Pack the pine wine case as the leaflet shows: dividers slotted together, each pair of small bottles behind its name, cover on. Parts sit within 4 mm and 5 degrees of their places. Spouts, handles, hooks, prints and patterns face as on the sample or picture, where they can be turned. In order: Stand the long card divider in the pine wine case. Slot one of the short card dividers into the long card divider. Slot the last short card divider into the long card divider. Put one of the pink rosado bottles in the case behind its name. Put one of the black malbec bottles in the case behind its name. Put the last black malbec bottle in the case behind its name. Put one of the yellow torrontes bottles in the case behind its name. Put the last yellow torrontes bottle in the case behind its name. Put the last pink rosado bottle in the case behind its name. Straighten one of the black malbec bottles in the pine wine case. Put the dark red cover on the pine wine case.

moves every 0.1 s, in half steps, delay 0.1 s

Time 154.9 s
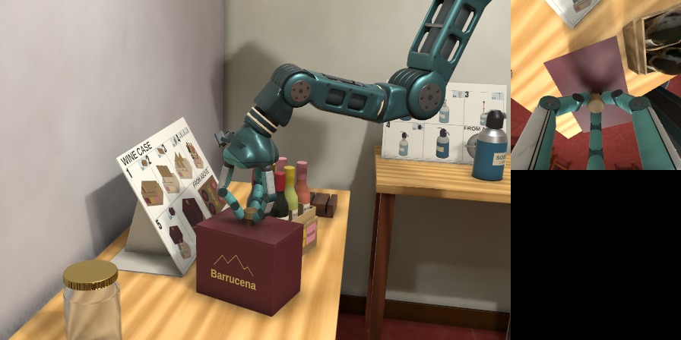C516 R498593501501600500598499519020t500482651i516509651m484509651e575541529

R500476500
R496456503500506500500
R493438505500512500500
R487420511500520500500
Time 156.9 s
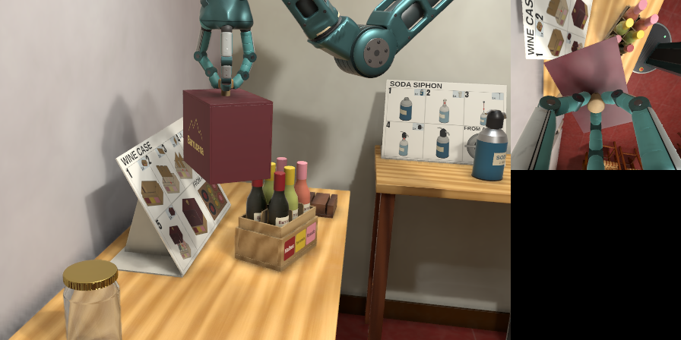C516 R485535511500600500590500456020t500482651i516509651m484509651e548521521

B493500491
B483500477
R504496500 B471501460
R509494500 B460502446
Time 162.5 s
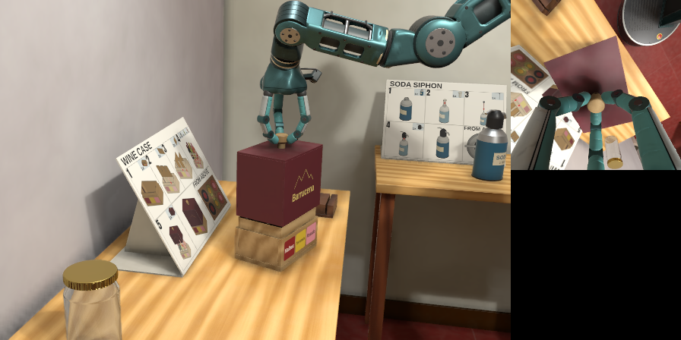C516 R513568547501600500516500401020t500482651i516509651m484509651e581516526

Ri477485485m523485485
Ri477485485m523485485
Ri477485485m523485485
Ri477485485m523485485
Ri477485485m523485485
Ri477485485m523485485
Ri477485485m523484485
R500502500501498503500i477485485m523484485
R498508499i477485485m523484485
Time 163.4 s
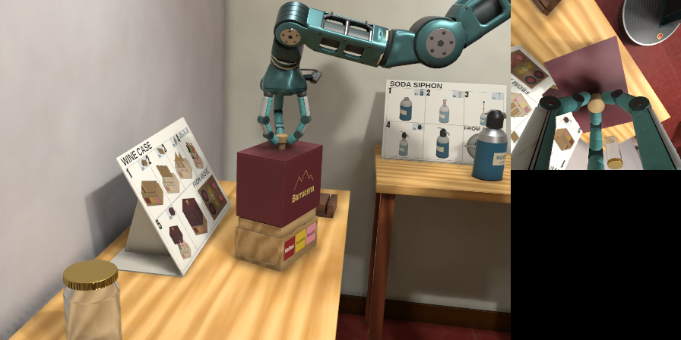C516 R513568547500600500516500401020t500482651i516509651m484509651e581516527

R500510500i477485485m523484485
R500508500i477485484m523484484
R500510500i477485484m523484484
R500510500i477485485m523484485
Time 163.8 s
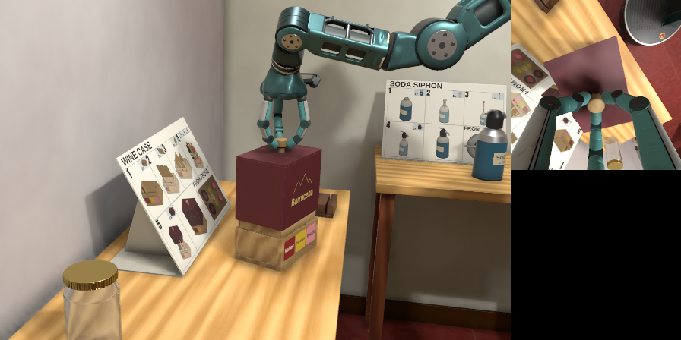C516 R513570547499600500516500401020t500482651i516509651m484509651e582517526

R500508500i477485485m522484485
R500508500i477485485m522484485
R500510500i477485484m523484484
R502510501i477485484m523484484
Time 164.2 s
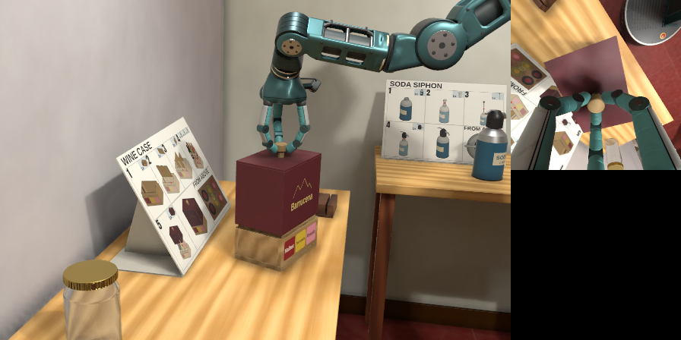C516 R513573547499600500516500401020t500482651i516509651m484509651e582517526

R502510501i477485485m522484485
R500508500i477484485m522484485
R500504500i477484485m522484485
Ri477484485m522484485
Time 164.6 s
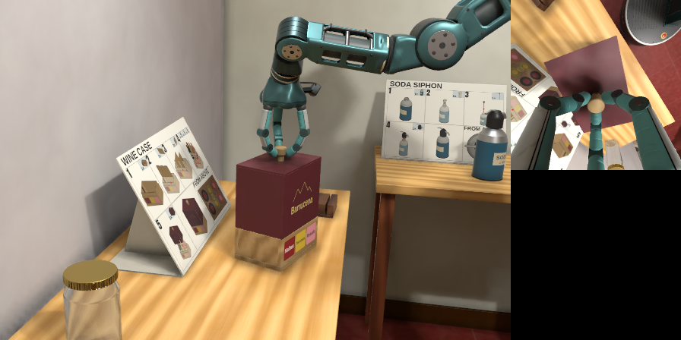C516 R513574547499600500516500401020t500482651i516509651m484509651e582517526

Ri477484485m522484485
Ri477484485m522484485
R500500500i477484485m522484485 B500500500
Ri478484485m522484485
Ri478484485m522484485
Ri477484485m522484485
R500498500i478484485m522484485
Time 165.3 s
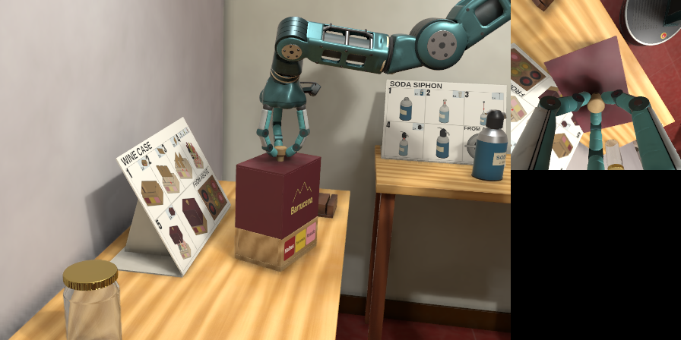C516 R513574547499600500516500401020t500482651i516509651m484509651e582517526

Ri478484485m522484485
Ri478484485m522484485
Ri478484485m522484485
Rt500518491i479485486m521485486
R500500500t500509496i489492494m511492494
Rt500499500i499500500m500500501
Ri501500500m499500500
Rt500499500i501501500m499501500
Rt500499499i502501499m499501499
Rt500497500i502501500m498501500
Rt500489500i510506500m491505500
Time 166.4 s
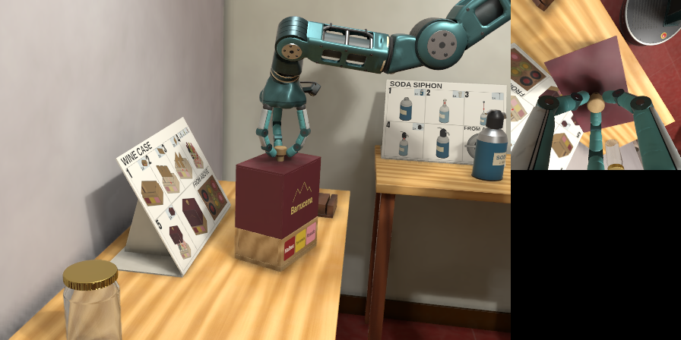C516 R513574547499600500516500401026t500479651i518511652m481511652e582517526

Rt500484501i514508501m487508501
Rt500486501m487507501
Ri508505500
Rm496502500
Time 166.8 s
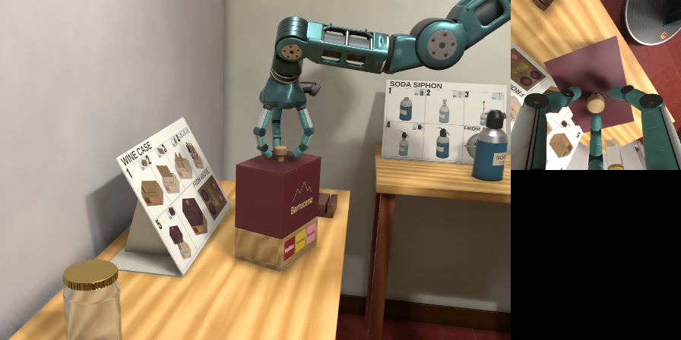C516 R513574547499600500516500401055t500464652i531518652m469518653e582517526

hold
R500496500t500499500
R503488499
R503470499
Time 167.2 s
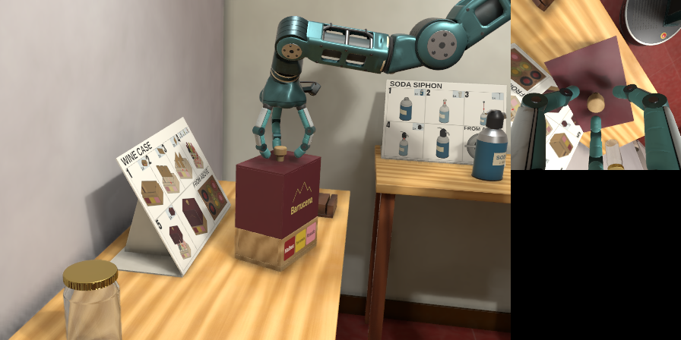C516 R513574547499600500516500401060t500462652i533519652m467519653e582517526

R501450498
R507434499
R517426498
R527432496
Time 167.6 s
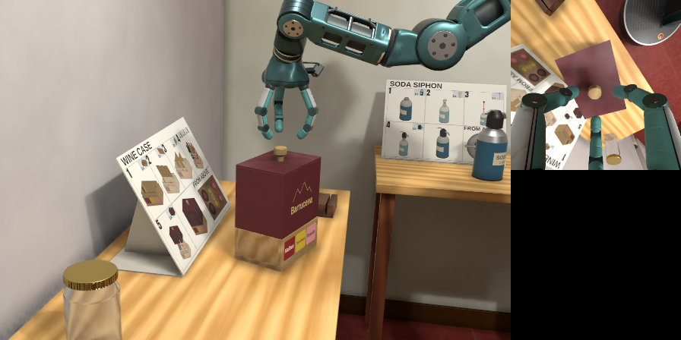C516 R514562546499600500516500401060t500462652i533519652m467519653e582517526

R531444493
R525460495
R515476497
R507488499
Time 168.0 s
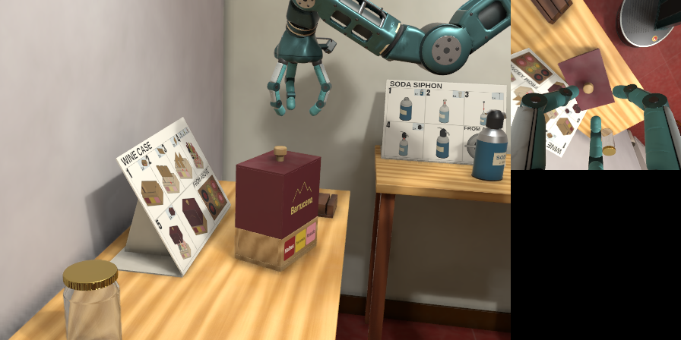C516 R520551545499600500516500401060t500462652i533519652m467519653e584519526

hold
hold
R500500500
hold
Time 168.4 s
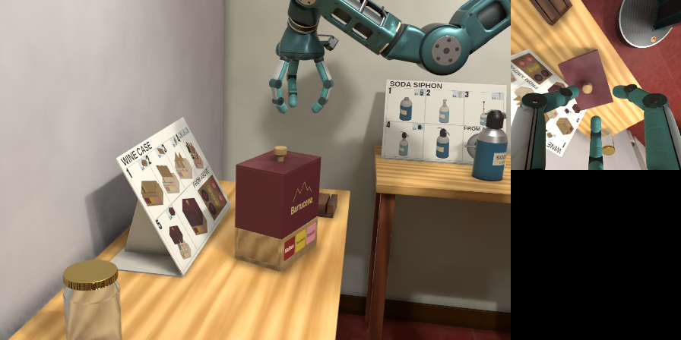C516 R520550545499600500516500401060t500462652i533519652m467519653e584519526

hold
hold
hold
hold
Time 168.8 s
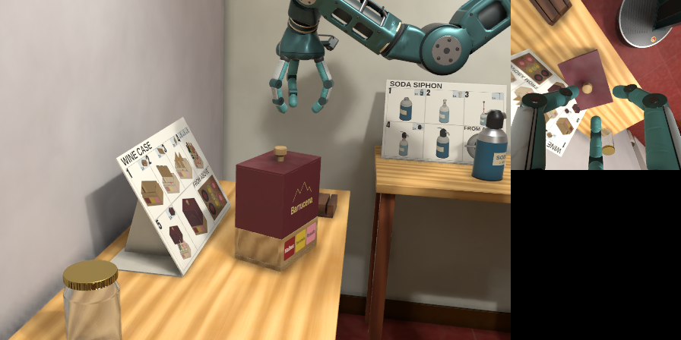C516 R520550545499600500516500401060t500462652i533519652m467519653e584519526

hold
hold
hold
hold
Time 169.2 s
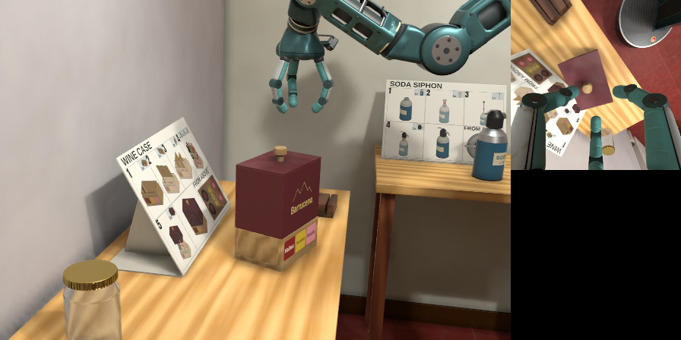C516 R520550545499600500516500401060t500462652i533519652m467519653e584519526

done
